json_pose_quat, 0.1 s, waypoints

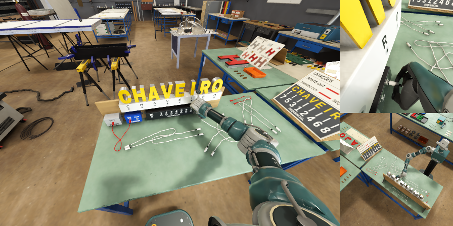R 680 -337 48, 53 21 -82, -9 -95 -29, 0, tips 15 35 106, 19 56 110, 7 45 63, -10 43 56, -22 42 51. Base. Head -11 46. Camera 129 -21 668, 68 -14 -72, -20 -98 0
{"arm": {"position": [0.680, -0.337, 0.048], "rotation": [0.131, -0.952, 0.083, -0.265], "gripper": 0.000, "thumb": [0.015, 0.035, 0.106], "index": [0.019, 0.056, 0.110], "middle": [0.007, 0.045, 0.063], "ring": [-0.010, 0.043, 0.056], "little": [-0.022, 0.042, 0.051]}, "base": [0.000, 0.000, 0.000], "head": [-0.200, 0.799]}

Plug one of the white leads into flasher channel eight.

{"arm": {"position": [0.690, -0.336, 0.049], "rotation": [0.133, -0.951, 0.078, -0.268], "thumb": [0.021, 0.057, 0.092], "index": [0.023, 0.034, 0.091], "middle": [0.007, 0.045, 0.064], "ring": [-0.010, 0.042, 0.058]}, "base": [0.000, -0.001, 0.000], "head": [-0.185, 0.803]}
